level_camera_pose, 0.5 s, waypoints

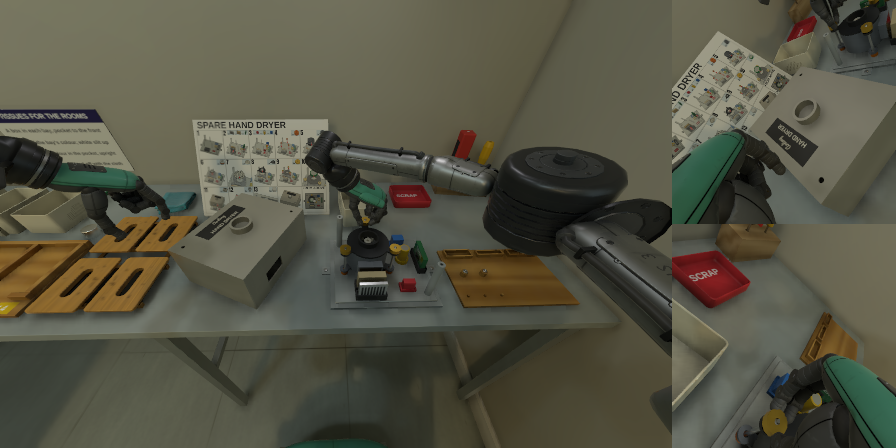R 79 376 444, 0 100 0, 99 0 15, 13, tips 10 32 123, 24 62 125, 7 58 124, -10 43 56, -22 42 51. L -375 288 329, 1 100 0, -67 1 -74, 39, tips 15 -9 124, 15 -84 126, 7 -43 74, -10 -40 66, -22 -39 60. Base. Camera 482, 0 66 75, 100 0 0
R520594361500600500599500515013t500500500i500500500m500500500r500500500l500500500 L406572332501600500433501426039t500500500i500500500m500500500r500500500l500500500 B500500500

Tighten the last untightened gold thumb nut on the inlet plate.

R520594361501600500598499518000t501499500i500502500m500501500r499500500l501499501 L406572333501600500433501426040
